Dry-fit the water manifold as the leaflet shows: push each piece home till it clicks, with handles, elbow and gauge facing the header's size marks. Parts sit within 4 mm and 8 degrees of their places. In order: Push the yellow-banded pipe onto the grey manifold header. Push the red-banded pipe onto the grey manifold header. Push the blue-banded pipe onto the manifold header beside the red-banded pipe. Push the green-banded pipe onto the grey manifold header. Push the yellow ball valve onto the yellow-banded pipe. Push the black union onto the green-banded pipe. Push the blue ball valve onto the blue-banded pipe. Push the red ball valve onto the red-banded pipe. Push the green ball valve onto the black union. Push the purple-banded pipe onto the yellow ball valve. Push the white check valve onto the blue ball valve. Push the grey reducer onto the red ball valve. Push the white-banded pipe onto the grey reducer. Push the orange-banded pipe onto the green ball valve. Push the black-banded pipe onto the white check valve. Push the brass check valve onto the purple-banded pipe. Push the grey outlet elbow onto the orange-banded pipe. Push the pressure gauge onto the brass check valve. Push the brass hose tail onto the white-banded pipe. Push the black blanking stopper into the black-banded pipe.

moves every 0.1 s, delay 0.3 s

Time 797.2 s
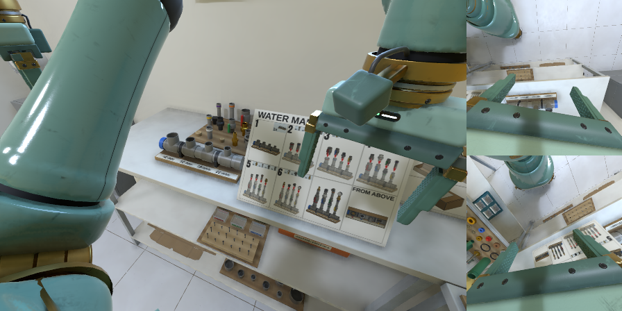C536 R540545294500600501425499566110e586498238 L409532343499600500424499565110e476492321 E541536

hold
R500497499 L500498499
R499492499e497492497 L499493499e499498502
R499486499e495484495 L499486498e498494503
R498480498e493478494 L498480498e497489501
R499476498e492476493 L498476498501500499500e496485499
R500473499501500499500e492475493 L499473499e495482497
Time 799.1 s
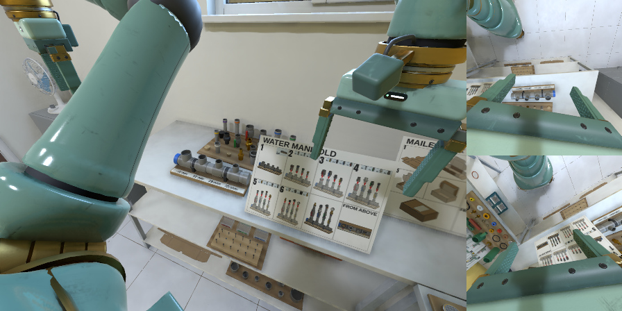C536 R548543303500600501424500565110e584496241 L417531352500600501424500565110e481498328 E541536

R501483500e497481498 L501482500e499485500
R501488500e498484499 L500488500e500489501
Re499492500 L500494500e500495502
R500499500
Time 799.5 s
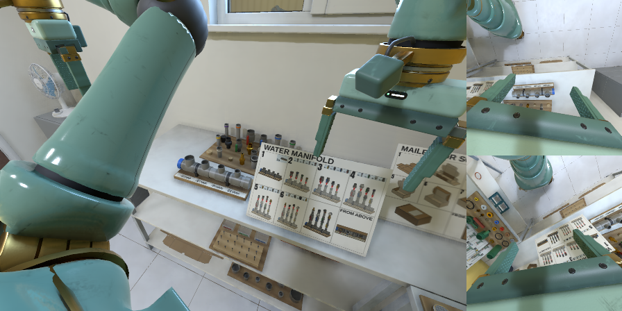C536 R550544306500600501424500565110e584497242 L419532355499600501424499565110e482501329 E541536

hold
L500499500
hold
hold
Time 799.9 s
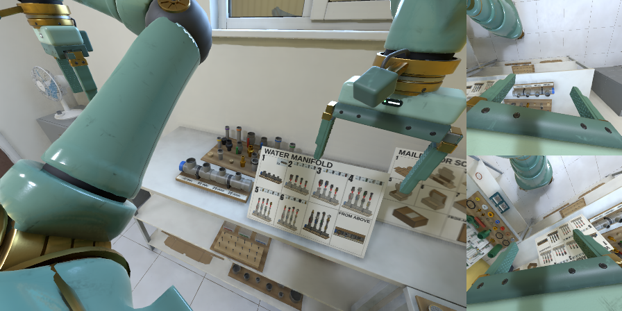C536 R551546306500600501424500565110e585498242 L420533356499600501424499565110e483502330 E541536

B501501502
B503502505
L500499500499500500500 B505504509
B506506513
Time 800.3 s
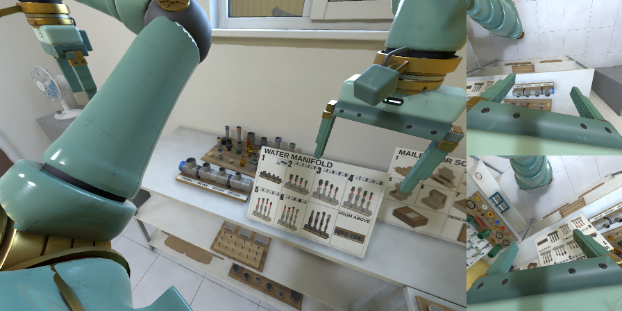C536 R551546306500600501424499565110e585498243 L420533356499600501424499565110e483502331 E541536

B509509518
R499499500 L499500500 B511511522
B513512526
B515514530
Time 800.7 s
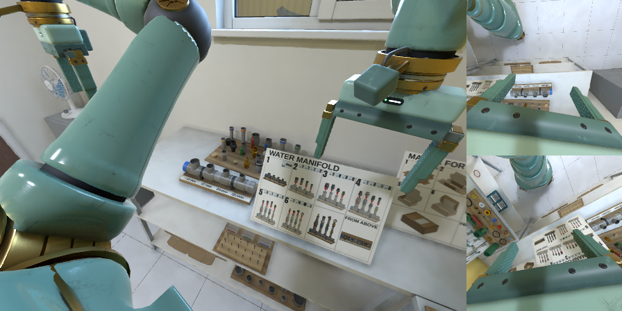C536 R551546306500600501424499565110e585498243 L420533356499600500424499565110e483502331 E541536

B517516534
B518517537
B520519540
B522521543
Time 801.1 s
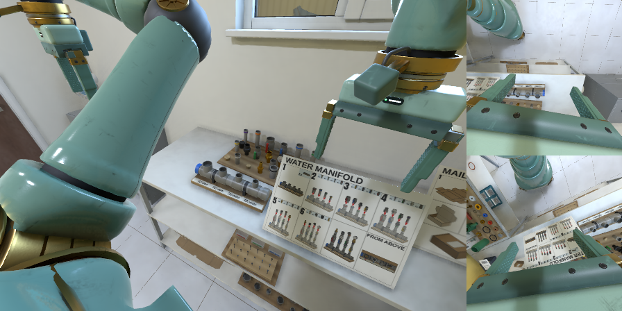C536 R551545306500600501424499565110e585498243 L420533356499600500424499565110e483502330 E541536

B523523547
B524523549
B526525551
B526526553
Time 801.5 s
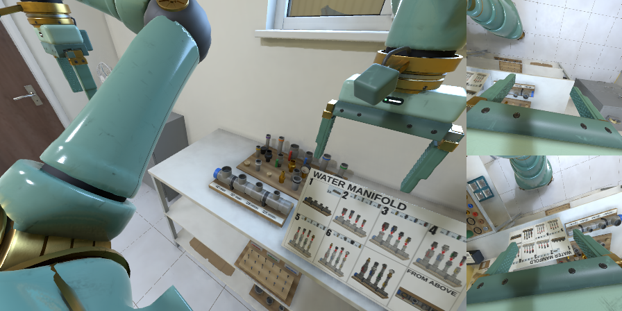C536 R551545306500600501424499565110e585498243 L420533356499600500424499565110e482502330 E541536

B527526555
B528527557
B529529559
B529529559
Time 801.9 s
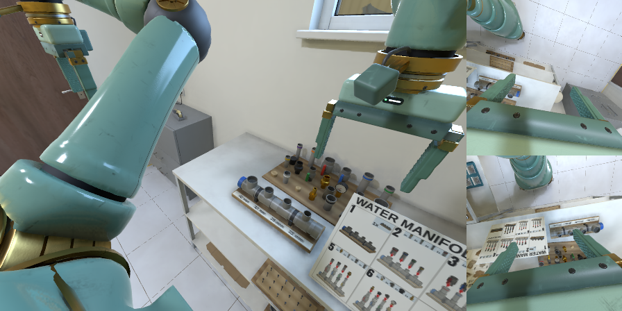C536 R551545306500600501424499565110e585498242 L420533356499600500424499565110e483502330 E541536

B529529559
B529529560
B529529560
B529528559
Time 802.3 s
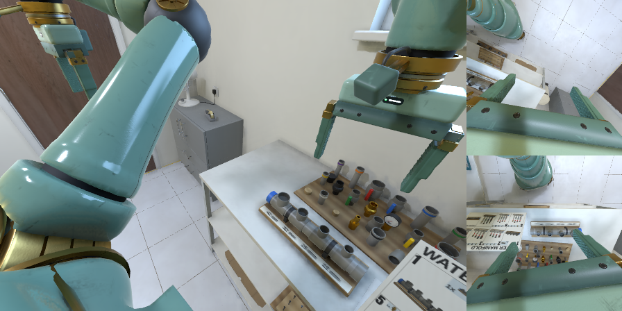C536 R551546306500600501424499565110e585498242 L420533356499600500424500565110e483502330 E541536

B528528558
B528528557
B527527555
B526526554
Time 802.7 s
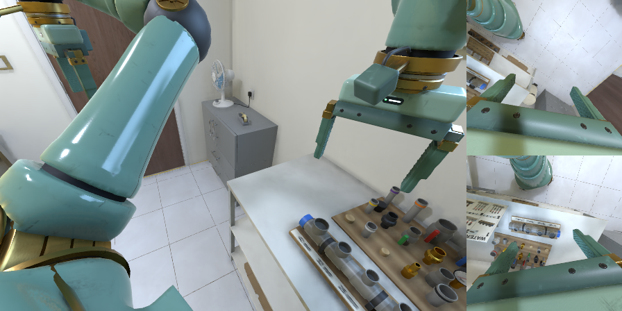C536 R551546306500600501424499565110e585498242 L420533356499600500424499565110e482502330 E541536

B526525552
B525524550
B524523548
B522521545
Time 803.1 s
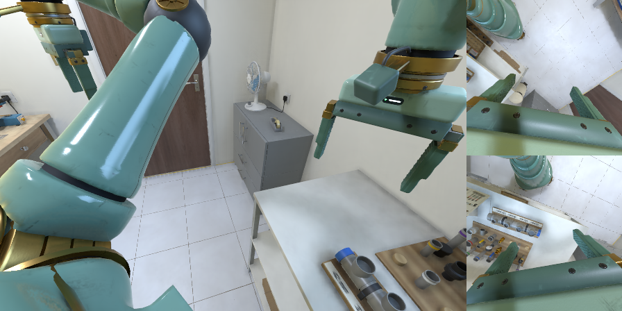C536 R551545306500600501424500565110e585498242 L420533356499600500424500565110e483502330 E541536

B521520542
R500499498500500501500 B519519538
B517517535
B516515532
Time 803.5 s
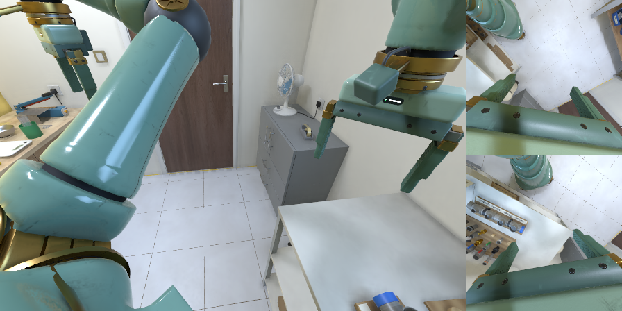C536 R551545306500600501424500565110e585498242 L420533356499600500424500565110e483502330 E541536

B514513528
B512511523
B510509520
B508507516
